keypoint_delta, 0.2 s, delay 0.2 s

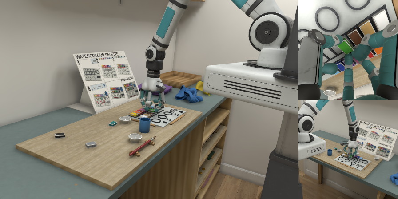R 37 356 1133, 0 100 0, -88 0 48, 24, tips 0 -30 146, 26 -8 108, 9 13 148, -8 13 147, -26 -8 109. Base. Camera 406, 2 27 96, 100 -9 0

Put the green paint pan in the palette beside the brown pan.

R500509501487500507513500494t500507497i500500500m498496498r502495497l500500500 B500500500
